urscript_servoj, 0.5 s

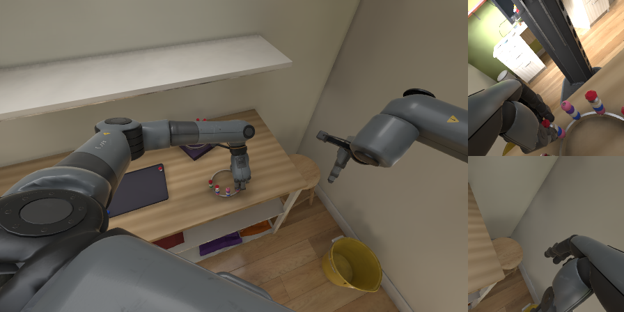R joints 69 70 -65 118 -125 81 -98, 519 -145 1074, 0 0 -100, 96 -28 0, 96, tips 17 -13 122, 29 106 123, 6 107 125, -18 107 121. L joints 52 48 -69 87 106 -81 -104, 471 150 860, 1 0 -100, 82 57 1, 7, tips 19 -35 123, 25 -60 125, 6 -56 124, -14 -43 57. Torso joints 751. Camera 120 27 1500, 58 23 -78, 36 -93 0
servoj([1.2124, 1.2295, -1.1326, 2.0674, -2.1877, 1.4196, -1.7062]) # right
rq_move(0) # right
set_thumb([0.017, -0.013, 0.122]) # right
set_index([0.029, 0.106, 0.123]) # right
set_middle([0.006, 0.107, 0.125]) # right
set_ring([-0.018, 0.107, 0.121]) # right
servoj([0.9081, 0.8314, -1.2038, 1.5127, 1.8526, -1.4174, -1.8159]) # left
rq_move(237) # left
set_thumb([0.019, -0.035, 0.123]) # left
set_index([0.025, -0.060, 0.125]) # left
set_middle([0.006, -0.056, 0.124]) # left
set_ring([-0.014, -0.043, 0.057]) # left
set_torso([0.751])

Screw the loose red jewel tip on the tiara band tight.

servoj([1.2116, 1.2306, -1.1328, 2.0680, -2.1880, 1.4185, -1.7060]) # right
servoj([0.7614, 1.0282, -1.1465, 1.7490, 1.7871, -0.9803, -1.2366]) # left
rq_move(199) # left
set_thumb([0.018, -0.029, 0.124]) # left
set_index([0.025, -0.067, 0.125]) # left
set_middle([0.006, -0.065, 0.125]) # left
set_ring([-0.014, -0.042, 0.062]) # left
